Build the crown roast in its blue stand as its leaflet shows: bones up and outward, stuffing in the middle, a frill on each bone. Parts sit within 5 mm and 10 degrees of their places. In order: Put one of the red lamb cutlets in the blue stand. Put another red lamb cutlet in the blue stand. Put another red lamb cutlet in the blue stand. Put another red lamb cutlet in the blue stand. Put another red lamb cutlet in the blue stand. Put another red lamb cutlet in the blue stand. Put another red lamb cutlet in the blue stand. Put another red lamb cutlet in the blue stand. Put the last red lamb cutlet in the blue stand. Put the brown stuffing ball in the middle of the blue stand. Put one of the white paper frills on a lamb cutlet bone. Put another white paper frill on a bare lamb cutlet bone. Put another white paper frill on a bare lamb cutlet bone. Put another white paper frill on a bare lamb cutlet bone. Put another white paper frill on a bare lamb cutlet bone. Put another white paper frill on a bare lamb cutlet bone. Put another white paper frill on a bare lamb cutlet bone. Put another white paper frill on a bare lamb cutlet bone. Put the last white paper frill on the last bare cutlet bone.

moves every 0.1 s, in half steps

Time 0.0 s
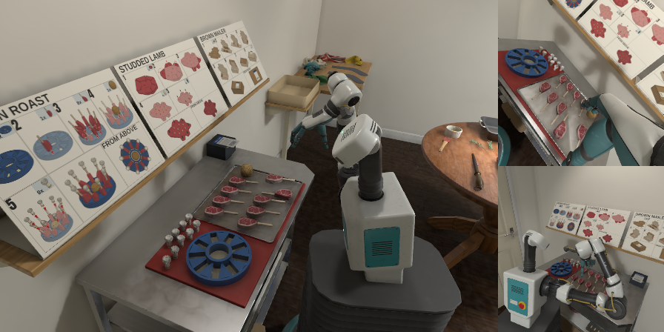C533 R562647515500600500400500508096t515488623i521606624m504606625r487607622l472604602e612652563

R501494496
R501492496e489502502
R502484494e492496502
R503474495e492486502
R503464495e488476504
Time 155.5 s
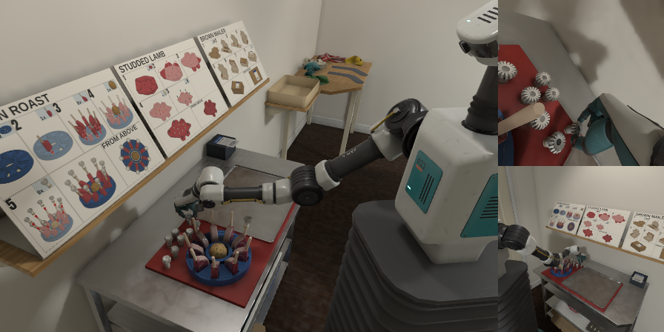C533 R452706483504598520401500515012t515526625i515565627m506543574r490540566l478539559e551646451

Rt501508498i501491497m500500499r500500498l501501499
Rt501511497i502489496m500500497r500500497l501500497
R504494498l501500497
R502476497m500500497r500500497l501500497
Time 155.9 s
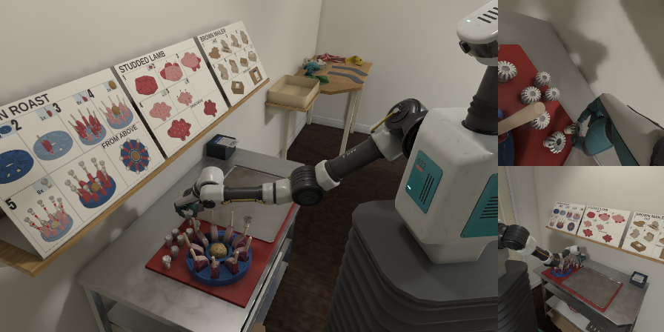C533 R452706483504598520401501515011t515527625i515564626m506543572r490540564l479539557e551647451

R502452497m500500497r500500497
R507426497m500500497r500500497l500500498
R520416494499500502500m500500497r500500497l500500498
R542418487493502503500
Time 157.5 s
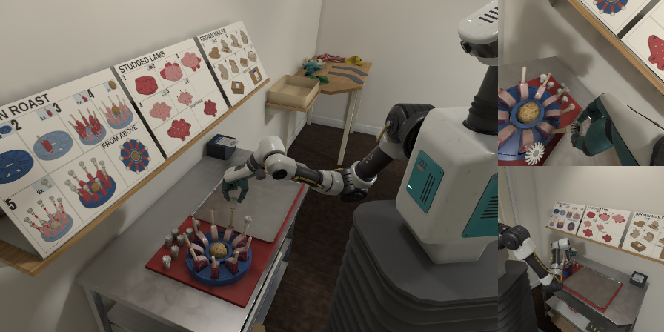C533 R494672467495600500401495516012t515527625i516564626m506545563r490542556l478542551e592660473

hold
hold
R498502499499498497500
R497508498499498494500
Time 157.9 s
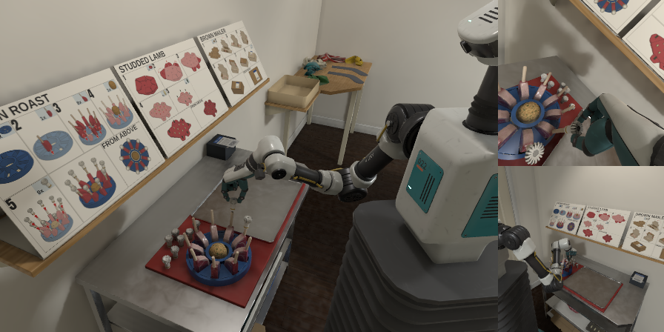C533 R494673467496600499401497515012t515527625i516564626m506545563r490542556l478542551e592660473

R496516495
R497520493501500498500
R498524492
R500524493
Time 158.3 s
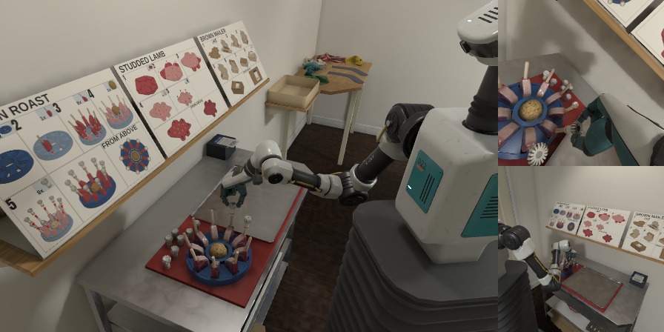C533 R493678466498600500401498515012t515527625i516564626m506545563r490542556l478542551e591661470

R500520493
R499514494
R499508494
hold
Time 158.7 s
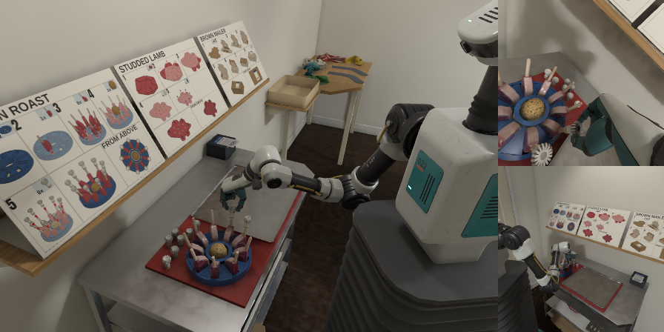C533 R493680465498600500401498515012t515527625i516564626m506545563r490542556l478542551e592663467

R501498498
hold
hold
Rt500505499i500495499
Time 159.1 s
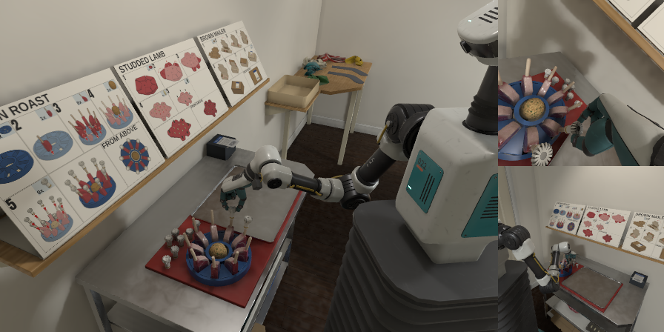C533 R493681465498600500401498515012t515527625i516564626m506545563r490542556l478542551e592663467

Rt501500500i500499500
Rt500498500i500502500
Rt500496500i500504500
Rt499491500i500511500m500500502r500499502l500499501
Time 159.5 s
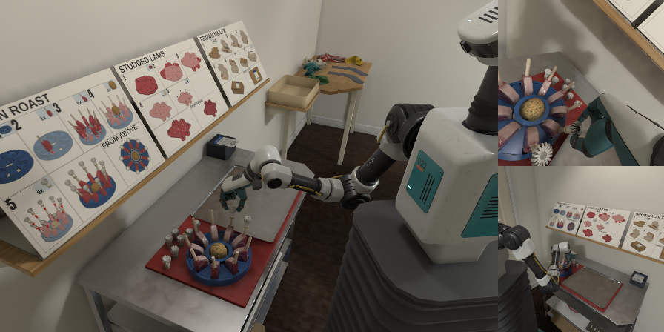C533 R493681465498600500401498515017t515524625i515567626m506545563r490542556l478542551e592663467

Rt500492500m500497504r500497503l501497503
Rt500496500i500506500m500498507r500499506l500499504
Rm500499508r500499504l500499503
Rm500500506r500500503l501499505
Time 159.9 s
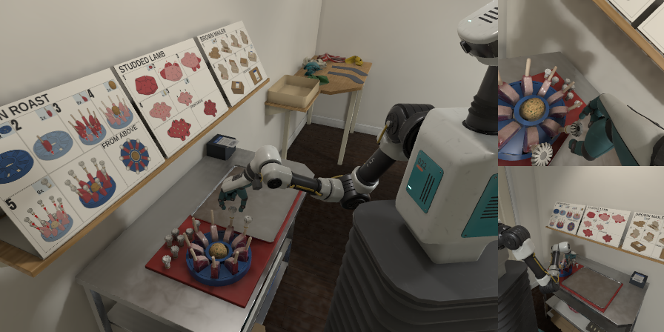C533 R493681465498600500401498515026t515518625i515575626m506543571r490540562l478540555e592663467

Rm500501504r500500502
Rr500500502l501500504
R499496497r500500502
R499484502m500500501r500500502
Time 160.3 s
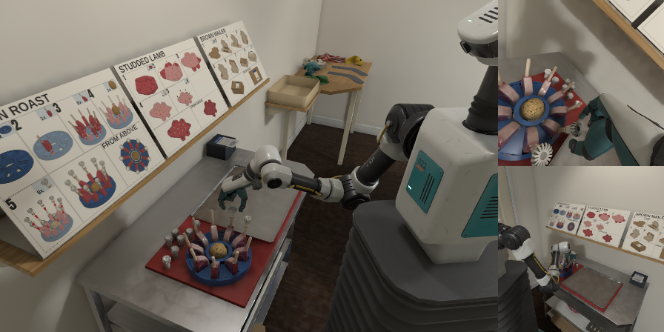C533 R493681465498600500401498515026t515518625i515575626m506544573r490540564l479539559e592663467

R496464507500496500500r500500502
R474462514501486498500
R441488521503470495500
R411524523503460495500
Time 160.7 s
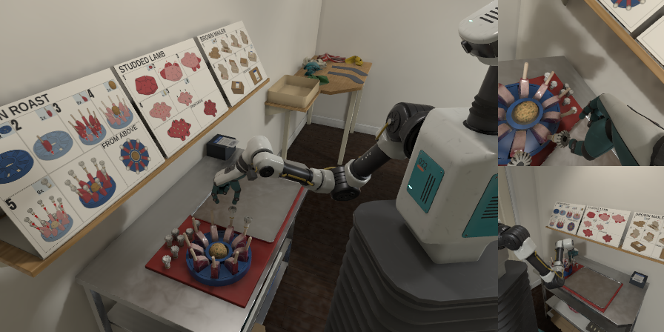C533 R485677469500600501400500501026t515518625i515575626m506544574r490540566l479539560e585659473

R399548520499456497500
R402562515498456499500
R417564510499462502500
R428564508501468503500
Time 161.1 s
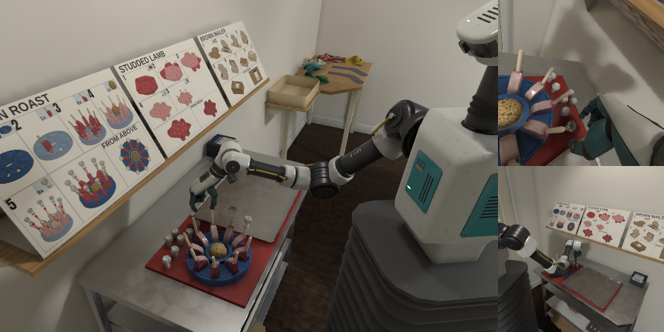C533 R466689473502600500404502472026t515518625i515576626m506544574r490540566l479539560e568653469

R446566506499476504500
R468568501499484504500
R488552500
hold
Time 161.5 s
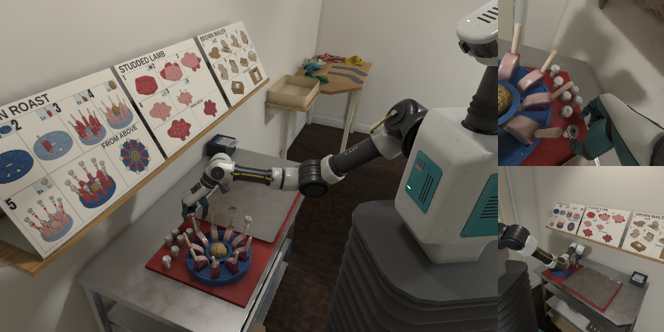C533 R460701474500600500407500463026t515518625i515576626m506544574r490540566l479539560e559649465

hold
hold
hold
R503510499t500506500i500493500
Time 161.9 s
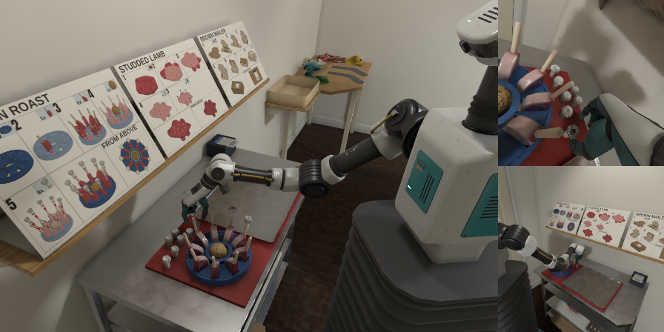C533 R460702474500600500407500463026t515518625i515575626m506544574r490540566l479539560e559649464

R503522499
R503524499t500506500i500493500
R503516499500500500500t500505500i500492500
Rt500505500i500493500
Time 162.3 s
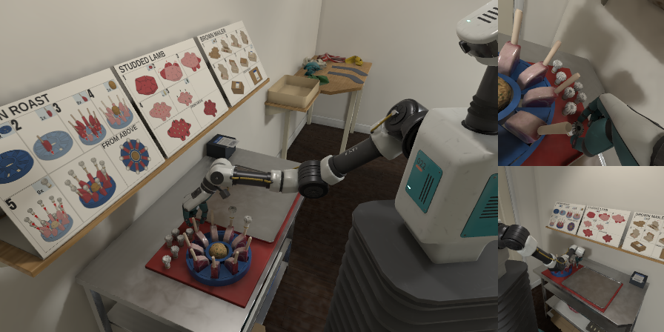C533 R460707474500600500407500463014t515526625i515566626m506544574r490540566l479539560e558649463

Rt500505499i500492499
Rt500504499i500495498
Rt500508498i501491497m500500498r500501498l500500498
Rt501511497i502489497m500500497r500500497
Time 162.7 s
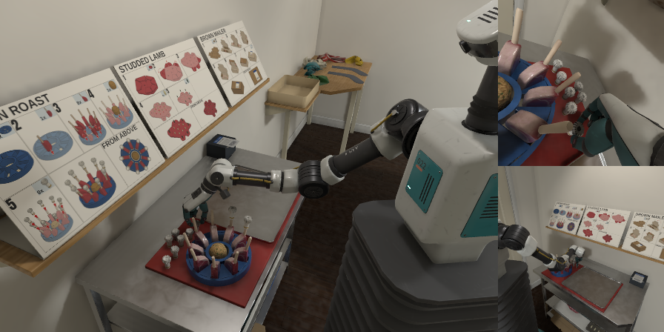C533 R460707474500600500407500463012t515526625i515563625m507544573r490540565l479539559e558649463

R501492498i502490497m500500497r500500497l501500497
R502472497t501511497m500500497r500500497
R502446497m500500497r500500497l501500497
R509418489502494501500m500500497r500500497
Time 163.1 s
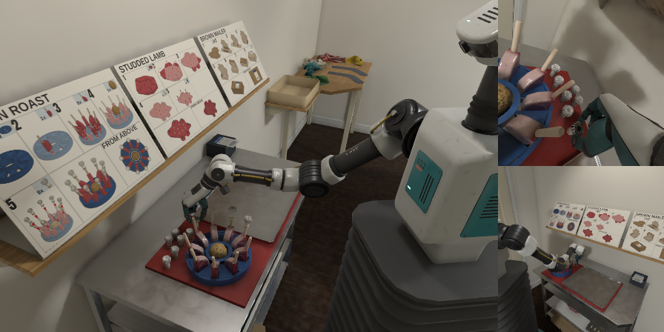C533 R460700474500600500407500463012t515526624i516563625m507544569r490540561l479539555e559649464

R517400478502486501500
R537400455502472501500m500500497r500501497l500500498
R555408433502458504500
R576424420504448505500
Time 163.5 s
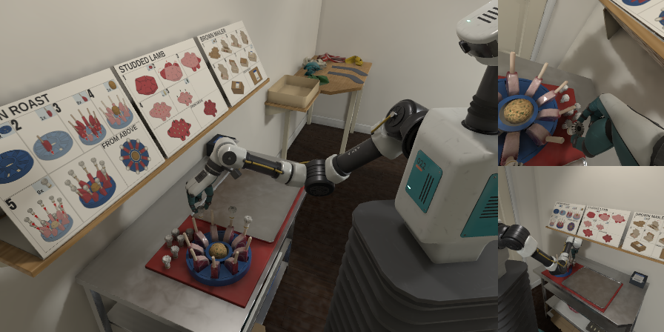C533 R468681464497600502418498443012t515527624i516563625m507544566r491541558l479539553e564651468

R591438419506446506500m500500497r499501498l500501498
R603454422506444506500
R611462425507444507500
R614468428507444507500m500501499r500502499l500501499
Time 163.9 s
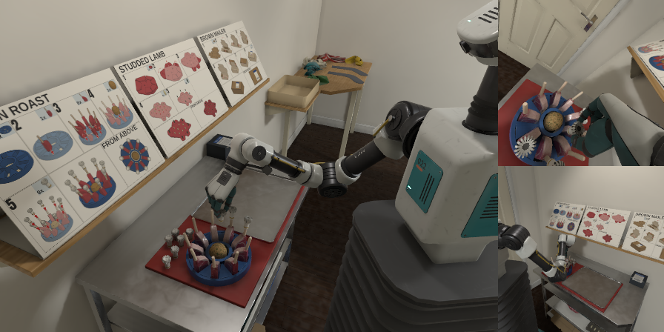C533 R488672449489599506445499417012t515527624i516563625m507544564r490542556l479540551e575655472

R612472430508444510500
R610478433508444510500
R603486438506448509500
R570508455503462507500
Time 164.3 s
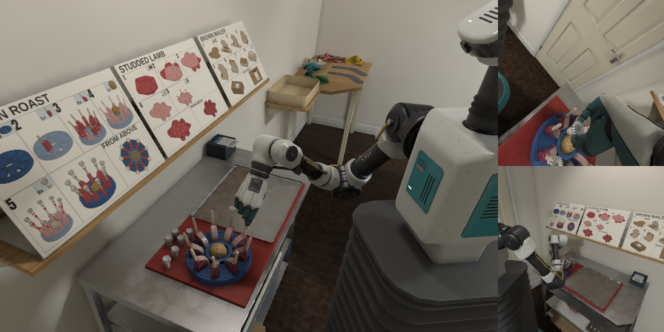C533 R509668436479598506479501402012t515527624i516563625m507545563r490543556l478541551e587658474

R536526474501476503500
R512524486
hold
hold
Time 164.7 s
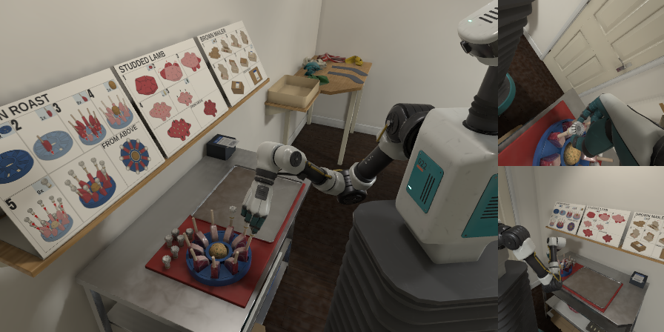C533 R512672434479598504485501401012t515527624i516563625m507545563r490543556l478541551e591661471

hold
hold
R498504496508502503500t502510498
R494510494513502502500
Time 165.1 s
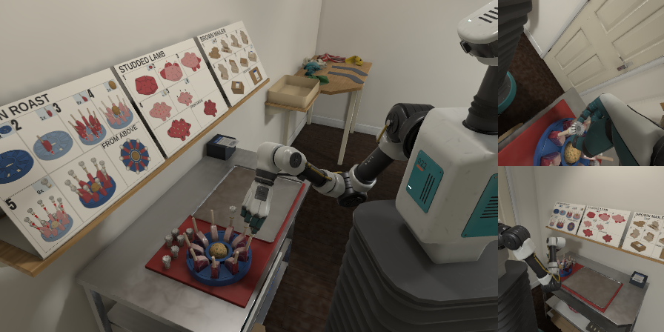C533 R511673434478597507484504401012t515526624i516563625m507545563r490543556l478541551e590662469

R495516492
R495520497504500501500
R494524501
R494524501
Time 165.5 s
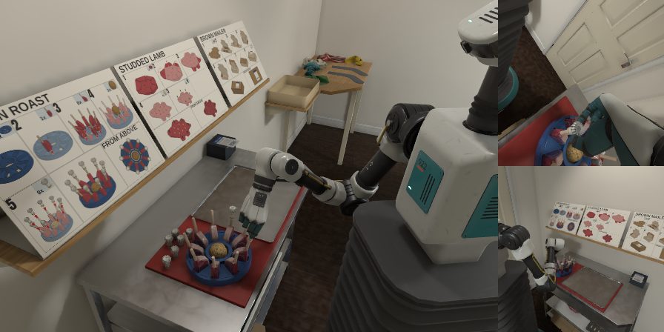C533 R510678434478597510484507401012t516526624i516563625m507545563r490543556l478541551e591664462

R496520499
R497514498
R498506496
hold
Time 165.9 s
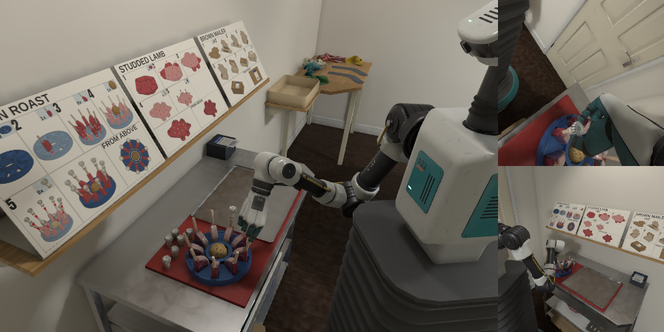C533 R509681434478597510484507401012t516526624i516563625m507545563r490543556l478541551e591665460

hold
R501498498
hold
Rt500506499i500496499
Rt500501500i500499500
Rt500498500i500502500
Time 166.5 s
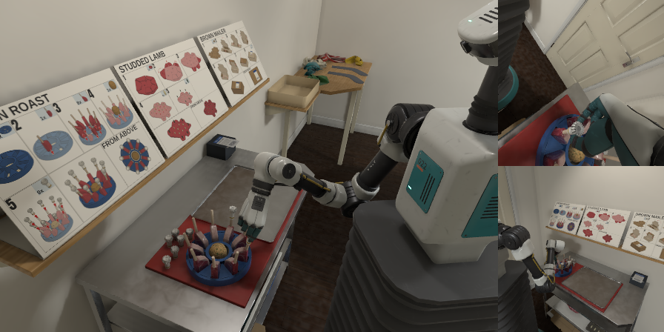C533 R509681434478597510484507401013t516526625i515564625m507545563r490543556l478541551e591665460

Rt500496500i500504500
Rt500491500i500511500m500500502r500499502l500499501
Rt500493500m500499506r500497503l500498505
Rt500497500r500499505l500499504
